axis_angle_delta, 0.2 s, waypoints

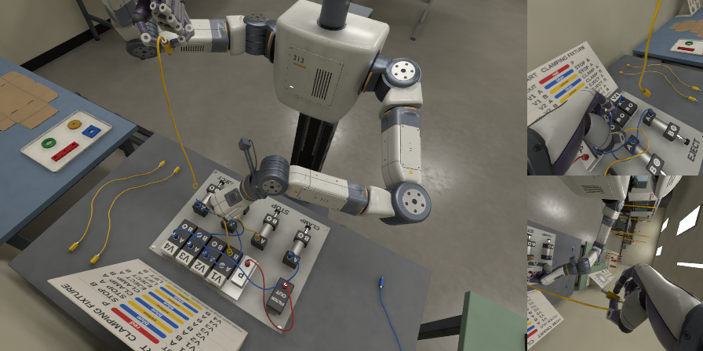R 488 -166 615, 63 52 -57, -64 77 0, 3, tips 18 33 107, 20 57 107, 7 45 63, -10 43 56, -22 42 51. L 535 -59 215, -20 -33 -92, -87 49 1, 21, tips 15 -22 124, 15 -72 125, 7 -43 74, -10 -40 66, -22 -39 60. Base. Camera 814 210 897, -51 -26 -82, -50 87 3

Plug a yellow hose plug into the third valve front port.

right position: 0.0 0.0 0.1; rotation: 0.26 0.19 -0.95 0.7; gripper: 0.0; thumb: 0.1 0.7 -0.3; index: 0.0 -0.8 -0.5; middle: 0.0 -0.1 0.0; ring: 0.0 0.0 0.0; little: 0.1 -0.2 0.2
left position: 0.2 -3.3 -1.0; rotation: -0.77 0.61 0.18 14.2; gripper: 2.1; thumb: 0.0 0.1 0.0; index: -0.1 0.0 0.0; middle: 0.0 0.0 -0.1; ring: 0.0 0.0 -0.1; little: 0.0 0.0 0.0
base: 0.0 0.0 0.0
